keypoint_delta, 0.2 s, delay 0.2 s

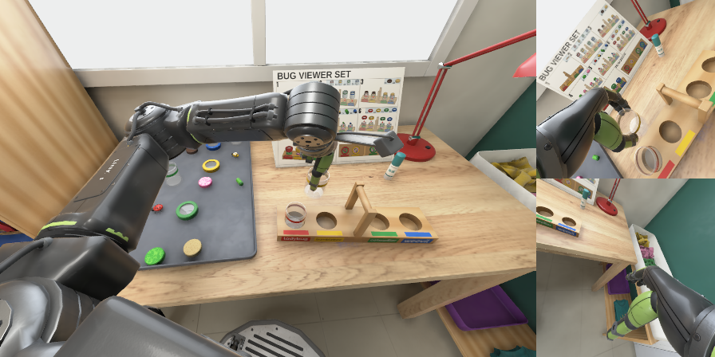R 497 272 -76, 0 100 0, 47 0 88, 96, tips 15 -12 123, 21 106 124, 4 106 125, -13 107 122, -28 104 102. L 115 317 325, 0 100 0, -43 0 -90, 43, tips 15 -16 124, 24 -74 125, 6 -74 125, -10 -42 56, -22 -42 51. Base. Head 20 45. Camera 1191, 0 71 71, 100 0 0

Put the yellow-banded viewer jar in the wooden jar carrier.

R500500500500500500500500500t500500500i500500500r500500500 L532538451504500516500500486t501483497i499509498m500509497r500500500l501500500 B500500500
